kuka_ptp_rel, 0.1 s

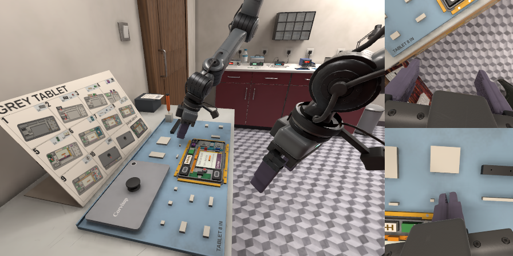R joints 10 23 -68 83 4 -60 59, 349 -91 46, 34 -4 -94, 10 -99 8, 5. L joints -57 20 -3 122 -24 -46 -12, 109 214 138, 18 -22 -96, -77 -64 0, 94. Torso joints 727. Base. Camera 254 511 395, 7 -88 -47, -100 -8 -1

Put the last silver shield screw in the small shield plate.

R: PTP_REL {A1 0.50, A2 -0.82, A3 -4.75, A4 -1.54, A5 8.93, A6 1.38, A7 0.77}
R: GRIP(6.7)
